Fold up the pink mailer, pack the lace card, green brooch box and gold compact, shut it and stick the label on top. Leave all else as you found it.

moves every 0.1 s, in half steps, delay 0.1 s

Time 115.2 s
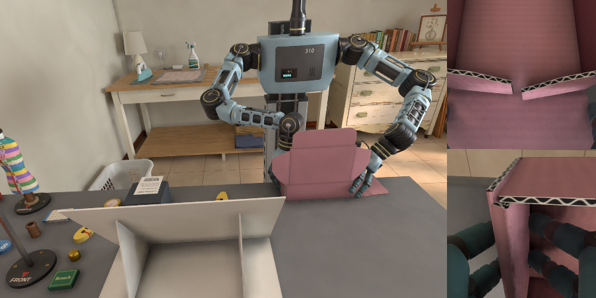C528 R542638439485598486599515498004t519491630i519512628m481512628r481491630e487578489 L597637439431572499500501600112t518572628i519420624m481426626r481569628e679574497

Rm500502499
Ri500496499r500509496
Rm500502499
Rm500502499
Rm500503499
Rm500504500
Ri500497500m500505501
hold
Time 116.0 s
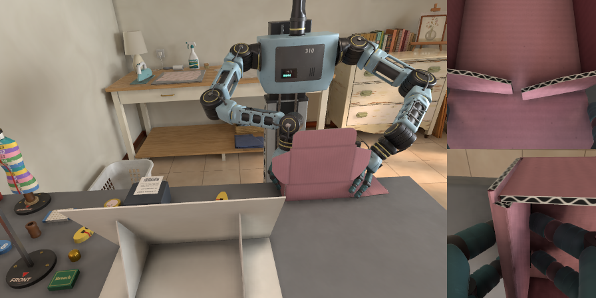C528 R542638439485598486599515498004t519492630i519512628m481517627r481491630e487578489 L597637439431572499500501600112t518572628i519420624m481426626r481569628e679574497

hold
Rm500505501r500498500
hold
Rr500498500
Rm500504500r500498500
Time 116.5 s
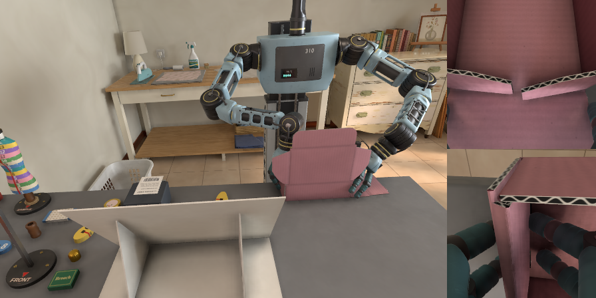C528 R542638439485598486599515498004t519491630i519512628m481522628r481490630e487578489 L597637439431572499500501600112t518572628i519420624m481426626r481569628e679574497

R502502502m500504500r500498500
Rr500498500
Rm500504500r500498500
hold
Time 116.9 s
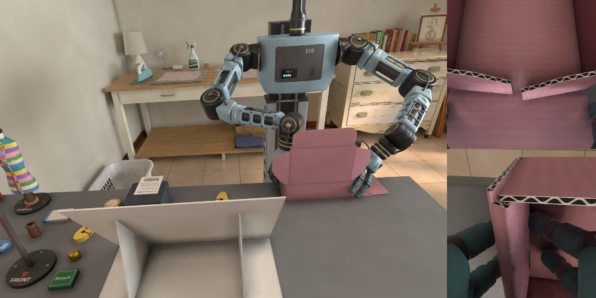C528 R542638439485598486599515499004t519491630i519512628m481526629r481487630e487578489 L597637439431572499500501600112t518572628i519420624m481426626r481569628e679574497

hold
R501502504487500496500
R501500506477498494500
R501498508468498492500e462498523
R501498508464498491500
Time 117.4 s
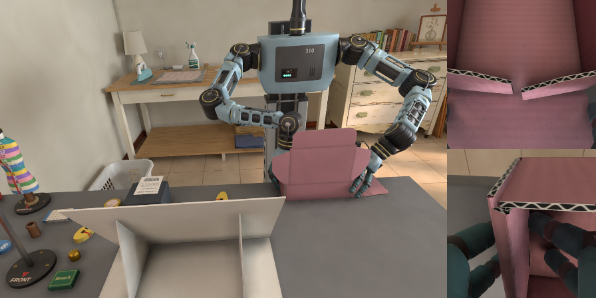C528 R542637439486597482599514498004t519491630i519512628m481529629r481486630e485578490 L597637439431572499500501600112t518572628i519420624m481426626r481569628e679574497

R500498508461498489500
R501498508464496491500
R501500506474498493500
hold
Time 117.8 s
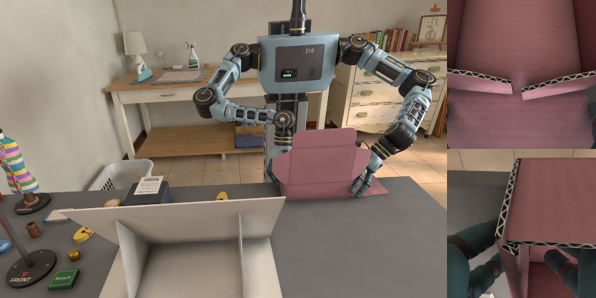C528 R542636439491592462600508498005t519491630i519512629m481529629r481486630e479578495 L597637439431572499500501600112t518572628i519420624m481426626r481569628e679574497

R502502502493500497500
hold
hold
hold
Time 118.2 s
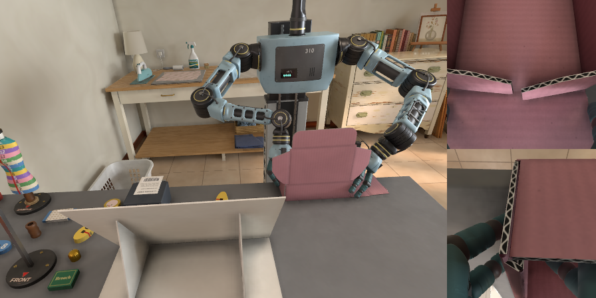C528 R542636439493590457600506498005t519491630i519512629m481529629r481486630e477578496 L597637439431572499500501600112t518572628i519420624m481426626r481569628e679574497

R502502502494500499500
R503502504488500500500
R503502506484500499500
R503500506484500499500
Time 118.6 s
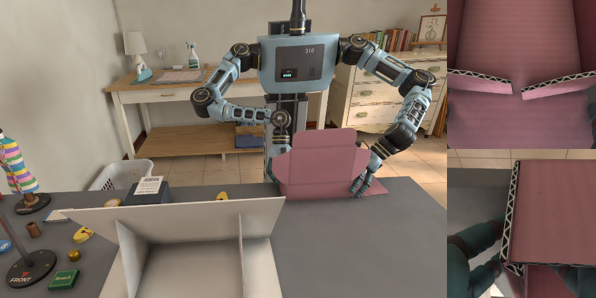C528 R542636440494588453600506498005t519491630i519512629m481529629r481486630e476578497 L597637439431572499500501600112t518572628i519420624m481426626r481569628e679574497

R503502504488500500500
hold
R502502502
hold
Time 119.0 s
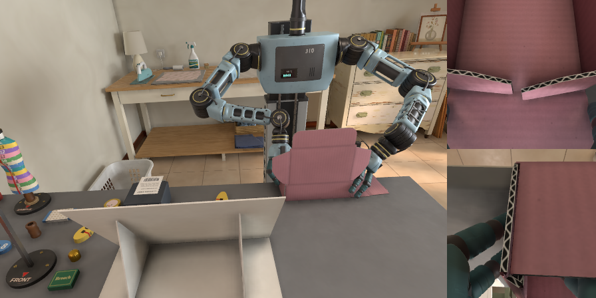C528 R542636440494585448600506497005t519491630i519512629m481529629r481486630e476579498 L597637439431572499500501600112t518573628i519420624m481426626r481569628e679574497

hold
R502502502494500499500
R503502504488500500500
hold
R503502504492500500500
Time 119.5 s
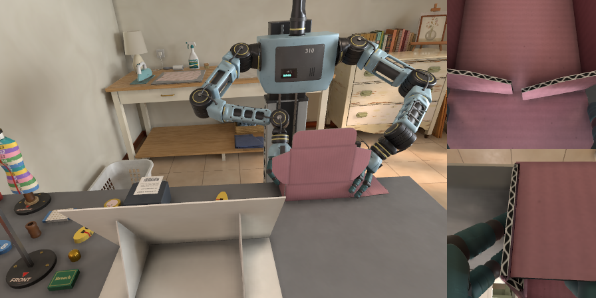C528 R542636440494584446600506497005t519491630i519512629m481529629r481486630e475579498 L597637439431572499500501600112t518573628i519420624m481426626r481569628e679574497

hold
hold
hold
Rt500497501i500505502m500498502r500502501
hold
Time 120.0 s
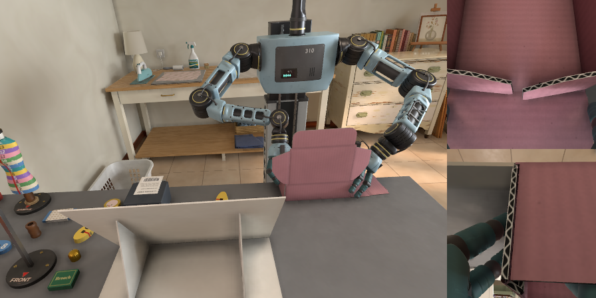C528 R542636440494583444600505497005t519491630i519512629m481529629r481486630e475579499 L597637439431572499500501600112t518573628i519420624m481426626r481569628e679574497

Rt500498501m500498502r500503501
Rm500497501r500504500
Rm500496501r500504500
Rr500499500
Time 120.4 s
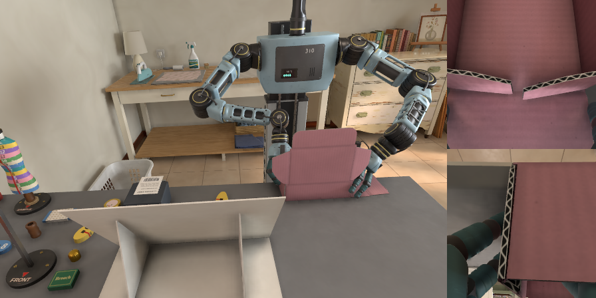C528 R542636440494583444600505497009t519488631i519514630m481526631r481489631e475579499 L597637439431572499500501600112t518573628i519420624m481426626r481569628e679574497

Rm500496501r500499500
Rm500495500
Rm500494500
R500504500500500502500m500494500
